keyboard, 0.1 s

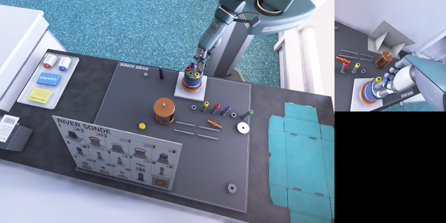R 135 498 413, -1 100 -3, -79 -2 -62, 9, tips 15 34 124, 24 58 126, 7 60 125. Base. Camera 732, -2 93 36, 100 2 0

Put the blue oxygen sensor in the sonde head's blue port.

> r1 x2 thumb -1 -5 1 index 0 4 1 middle 0 3 1
